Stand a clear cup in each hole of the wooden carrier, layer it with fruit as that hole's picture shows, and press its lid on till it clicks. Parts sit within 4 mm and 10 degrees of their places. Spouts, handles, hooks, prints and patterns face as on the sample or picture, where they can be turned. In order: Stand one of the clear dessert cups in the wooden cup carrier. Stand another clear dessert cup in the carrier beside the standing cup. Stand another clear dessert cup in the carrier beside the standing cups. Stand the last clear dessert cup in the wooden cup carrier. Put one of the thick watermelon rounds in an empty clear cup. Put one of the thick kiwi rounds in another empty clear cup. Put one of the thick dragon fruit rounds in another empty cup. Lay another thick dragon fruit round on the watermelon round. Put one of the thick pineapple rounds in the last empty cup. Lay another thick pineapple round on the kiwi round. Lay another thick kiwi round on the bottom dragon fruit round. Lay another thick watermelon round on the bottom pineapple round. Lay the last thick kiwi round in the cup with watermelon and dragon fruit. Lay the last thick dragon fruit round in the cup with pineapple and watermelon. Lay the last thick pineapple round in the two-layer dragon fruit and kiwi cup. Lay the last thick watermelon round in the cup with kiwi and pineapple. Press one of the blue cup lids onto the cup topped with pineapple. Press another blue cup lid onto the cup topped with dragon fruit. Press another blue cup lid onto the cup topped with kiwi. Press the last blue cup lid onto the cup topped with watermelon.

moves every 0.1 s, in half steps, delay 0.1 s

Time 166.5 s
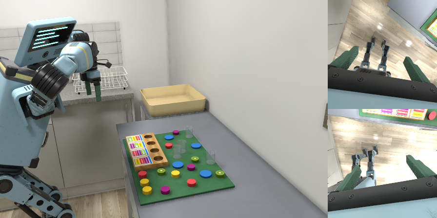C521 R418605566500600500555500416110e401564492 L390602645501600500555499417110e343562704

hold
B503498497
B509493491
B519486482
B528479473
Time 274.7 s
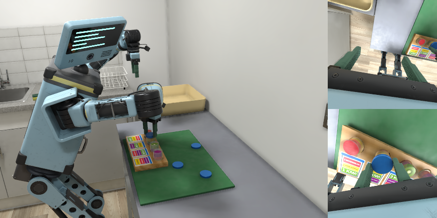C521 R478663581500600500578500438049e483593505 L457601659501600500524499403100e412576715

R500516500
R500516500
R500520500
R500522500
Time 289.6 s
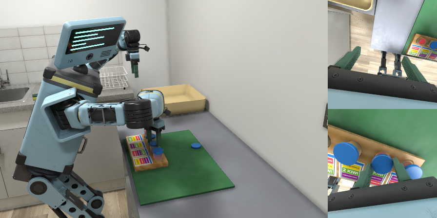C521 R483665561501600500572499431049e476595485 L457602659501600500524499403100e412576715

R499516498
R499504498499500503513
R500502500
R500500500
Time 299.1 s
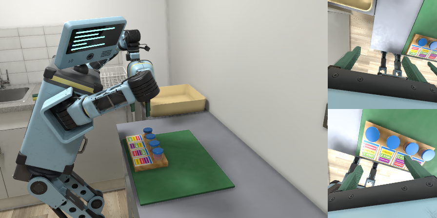C521 R467634585500600500572499431100e479576509 L457601659501600500524499403100e412576715

done
